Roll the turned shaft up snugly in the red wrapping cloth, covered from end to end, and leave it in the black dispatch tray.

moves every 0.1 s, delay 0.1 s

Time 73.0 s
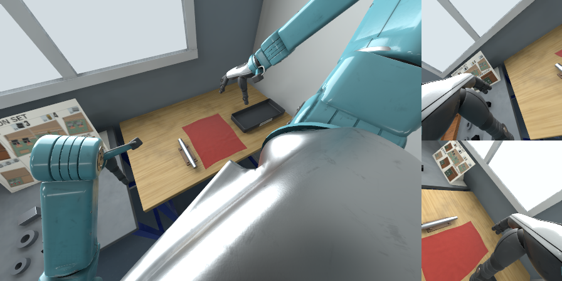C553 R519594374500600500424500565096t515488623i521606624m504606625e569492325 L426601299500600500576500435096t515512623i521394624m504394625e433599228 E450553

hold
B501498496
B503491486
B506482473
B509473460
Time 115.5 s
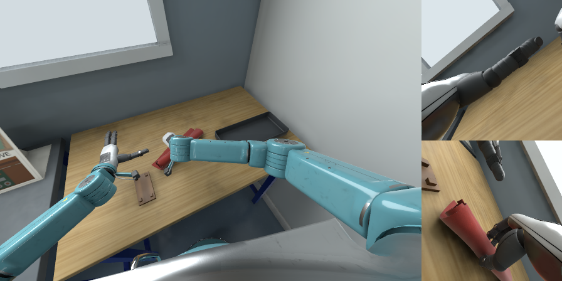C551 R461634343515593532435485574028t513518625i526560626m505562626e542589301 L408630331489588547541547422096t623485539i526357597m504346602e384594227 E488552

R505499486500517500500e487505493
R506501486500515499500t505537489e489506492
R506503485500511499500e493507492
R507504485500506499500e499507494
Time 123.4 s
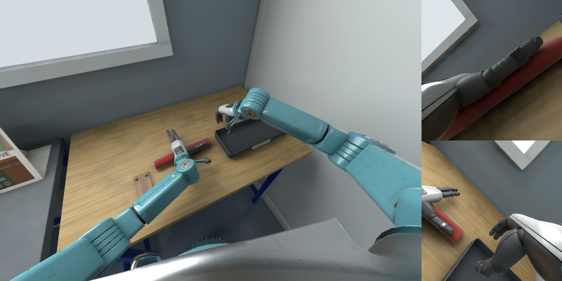C551 R511618360497600505451494587063t515508624i521586625m504586625e587580300 L460651352484588545549547426096t623485539i527357597m504346602e434607255 E488552

L496499506
L494498509e497495508
L493498511e497495509
L493499512e499495509
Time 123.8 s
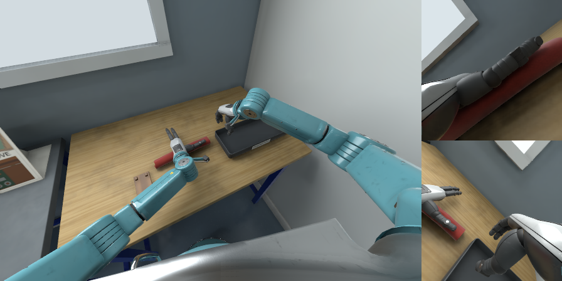C551 R511618360497600505451494587063t515508624i521586625m504586625e587580300 L458650355484588545549547426096t623485538i527357597m504346602e433606258 E488552

L494500511
L495501507
hold
hold
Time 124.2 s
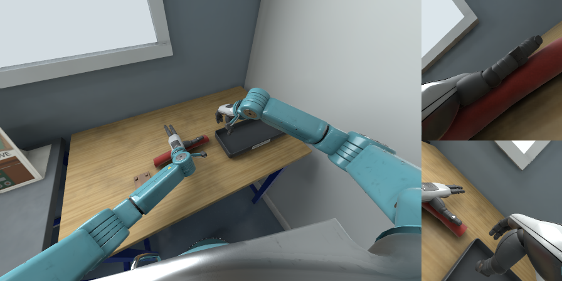C551 R511618360497600505451494587063t515508624i521586625m504586625e587580300 L456649359485588545549546426096t623484537i527357597m504346602e432605260 E488552

L500502500
L499502501
L497502505
L494502510
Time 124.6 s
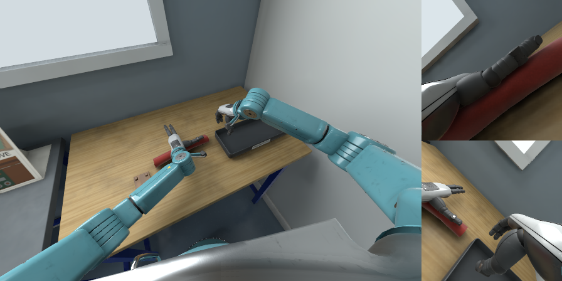C551 R511617360497600505451494587063t515508624i521586625m504586625e587580300 L455649359485588545549546426096t623484537i527357597m504346602e432604261 E488552

L492504513
L491505515
L491506513
L493505511
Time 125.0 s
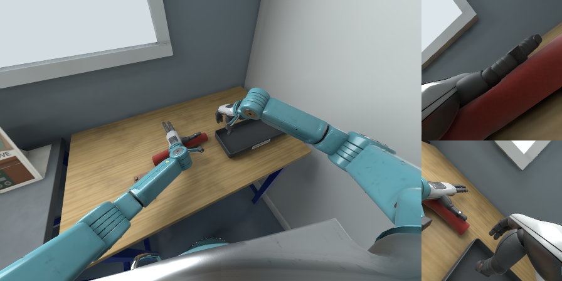C551 R511617360497600505451494587063t515508624i521586625m504586625e587580300 L452649365486588545549546426096t624484536i527357597m504346602e433602265 E488552

L496497506t500501503
L498486501
L495478494
L489477487
